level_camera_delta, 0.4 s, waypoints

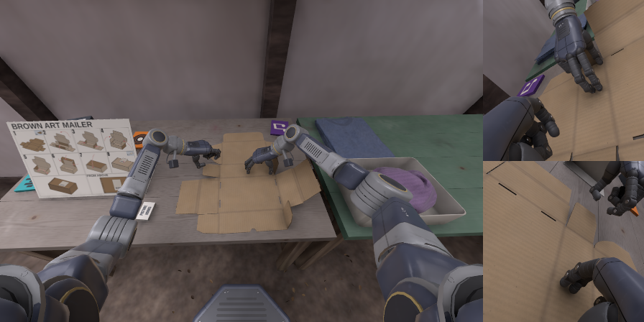R 80 606 484, -1 100 1, -99 -2 11, 83, tips 15 -2 125, 24 96 126, 7 96 126, -10 40 66, -21 39 60. L -135 561 495, 25 96 10, -89 27 -38, 25, tips 18 -20 105, 16 -77 107, 6 -43 74, -10 -40 66, -21 -39 60. Base. Head 0 48. Camera 623, 0 74 67, 100 0 0

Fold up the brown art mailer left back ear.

R501514499499500498501t501502500i500500500m498508501r500500500l501501499 L479550501498497504503t498503501i500500500m500500500r500500500l500500500 B500500500 E499500
